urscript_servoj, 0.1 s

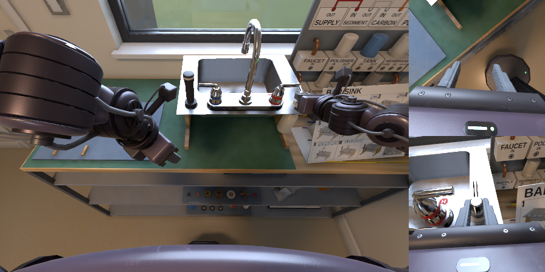R joints 24 83 -32 122 -23 -36 98, 584 -326 260, 89 0 -46, 0 -100 0, 20. L joints 129 45 -101 142 -72 10 146, 357 93 282, 31 -16 -94, -68 -73 -11, 60. Torso joints 764. Base. Head 0 53. Camera 125 -1 647, 60 0 -80, 0 -100 0
servoj([0.4104, 1.4410, -0.5506, 2.1380, -0.4086, -0.6360, 1.7026]) # right
rq_move(208) # right
servoj([2.2477, 0.7820, -1.7629, 2.4850, -1.2513, 0.1774, 2.5540]) # left
rq_move(115) # left
set_torso([0.764])
set_base([0.000, 0.000, 0.0000])
set_head([0.0006, 0.9248])

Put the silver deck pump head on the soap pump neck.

servoj([0.4256, 1.4351, -0.5398, 2.1384, -0.4593, -0.6283, 1.7257]) # right
rq_move(255) # right
servoj([2.2495, 0.7829, -1.7612, 2.4850, -1.2522, 0.1805, 2.5540]) # left
set_base([0.000, 0.000, 0.0003])
